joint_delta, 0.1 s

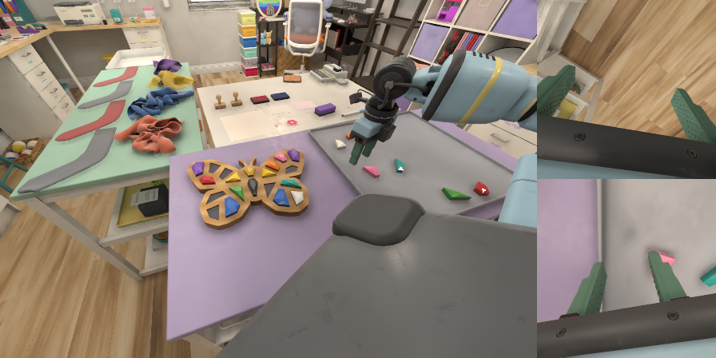R joints 104 103 -72 114 -86 88 19, 344 -546 70, 1 0 -100, -12 -99 -1, 49. L joints 15 126 40 110 128 -93 39, 413 335 286, 0 0 -100, 0 100 0, 110. Torso joints 330. Base. Head -43 46. Camera 197 -55 432, 51 -47 -72, -68 -73 0

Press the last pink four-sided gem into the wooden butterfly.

R493546477474506472468500 L498500499501499501500500 T501 B500500500 E500500
